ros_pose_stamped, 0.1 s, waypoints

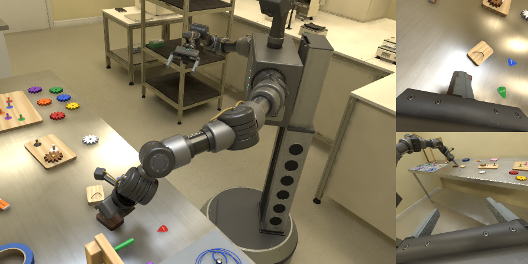R 438 -91 138, 16 93 -34, 99 -14 7, 110. L 535 722 31, 55 -30 -78, -47 -88 0, 0. Camera 261 1402 763, 4 -84 -54, -99 -10 8
right_pose: {position: {x: 0.4375, y: -0.0915, z: 0.1380}, orientation: {x: -0.606, y: -0.551, z: -0.452, w: 0.355}}
right_gripper: {position: 0.1100}
left_pose: {position: {x: 0.5353, y: 0.7218, z: 0.0307}, orientation: {x: 0.915, y: -0.228, z: 0.323, w: 0.081}}
left_gripper: {position: 0.0000}

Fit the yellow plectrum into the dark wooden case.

right_pose: {position: {x: 0.4378, y: -0.0916, z: 0.1385}, orientation: {x: -0.606, y: -0.551, z: -0.452, w: 0.355}}
left_pose: {position: {x: 0.5358, y: 0.7209, z: 0.0394}, orientation: {x: 0.916, y: -0.227, z: 0.322, w: 0.079}}
left_gripper: {position: 0.0300}
